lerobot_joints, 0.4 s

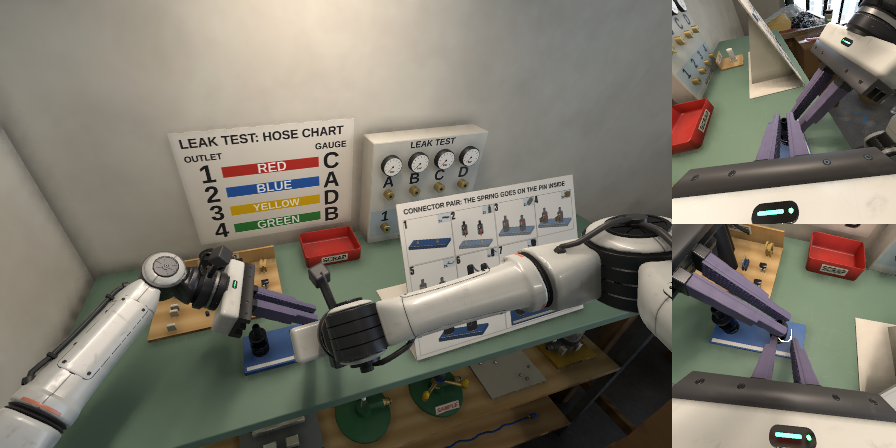R joints 80 30 -106 111 -144 70 -90, 525 -78 47, 60 7 -80, 11 -99 0, 24. L joints 49 11 -42 59 92 -73 -73, 549 -61 82, -6 -86 -51, -100 7 0, 12. Torso joints 389. Base. Camera 156 -20 556, 80 -19 -56, -23 -97 0
{"right_j1.pos": 80.4, "right_j2.pos": 30.0, "right_j3.pos": -105.8, "right_j4.pos": 111.0, "right_j5.pos": -144.3, "right_j6.pos": 70.1, "right_j7.pos": -89.5, "right_grip.pos": 19, "left_j1.pos": 49.4, "left_j2.pos": 11.2, "left_j3.pos": -41.5, "left_j4.pos": 59.2, "left_j5.pos": 92.3, "left_j6.pos": -73.0, "left_j7.pos": -73.0, "left_grip.pos": 9, "t1.pos": 388.8, "forward.pos": 0.0, "left.pos": 0.0, "turn_left.pos": 0.0}

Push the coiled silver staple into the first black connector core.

{"right_j1.pos": 80.9, "right_j2.pos": 31.6, "right_j3.pos": -106.3, "right_j4.pos": 111.5, "right_j5.pos": -144.2, "right_j6.pos": 67.2, "right_j7.pos": -92.5, "right_grip.pos": 14, "left_j1.pos": 49.4, "left_j2.pos": 11.2, "left_j3.pos": -41.5, "left_j4.pos": 59.3, "left_j5.pos": 92.2, "left_j6.pos": -73.0, "left_j7.pos": -72.9, "left_grip.pos": 7, "t1.pos": 388.8, "forward.pos": 0.0, "left.pos": 0.1, "turn_left.pos": 0.0}
